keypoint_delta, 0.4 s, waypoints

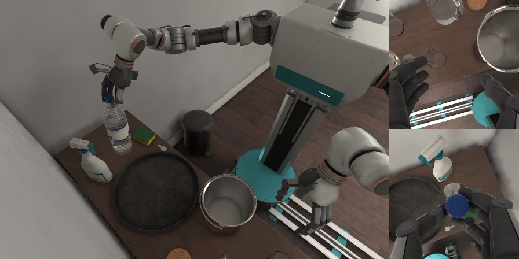R -293 540 574, -44 88 -20, -49 -5 87, 18, tips 0 -14 143, 23 15 146, 0 22 147, -23 1 140. L 267 596 202, -31 92 -25, -42 10 90, 79, tips 0 50 145, 23 -47 147, 0 -47 147, -23 -47 147. Camera 895, 0 77 63, 100 0 0

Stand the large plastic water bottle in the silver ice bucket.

R564439483500499501510500473t500524488i500483492m500471488r500500500 L502499500498501505502500497t500500500i500500500m500500500r500500500
